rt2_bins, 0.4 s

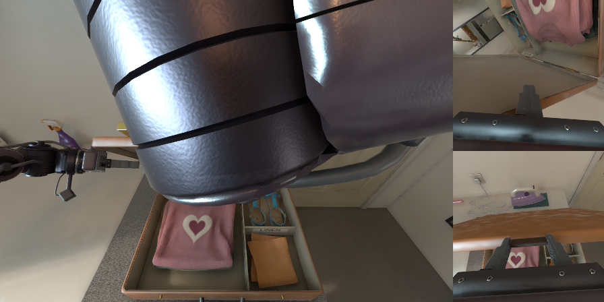R 418 14 498, 70 0 -72, 0 -100 0, 60. L 514 287 328, 36 -82 -45, 52 57 -63, 0. Base. Head 0 40. Camera 138 2 705, 76 0 -65, 0 -100 0

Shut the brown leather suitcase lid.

0 128 128 128 128 128 128 140 111 156 139 128 128 128 249 128 128 128 128 128
